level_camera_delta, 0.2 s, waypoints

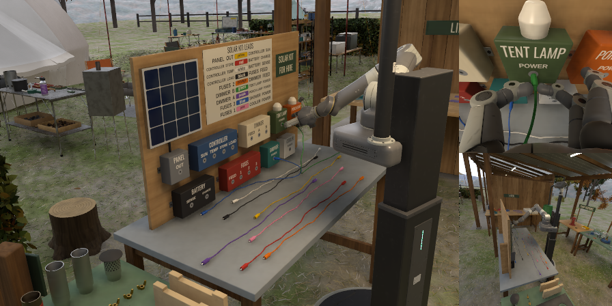R 284 627 2199, -70 46 55, 62 0 78, 6, tips 0 -16 158, 30 95 176, 0 13 161, -30 95 176. Base. Camera 851, -1 33 94, 100 4 0

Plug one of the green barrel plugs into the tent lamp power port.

R491504503499500498494t500519488i500500500m500468477r500500500 B500500500
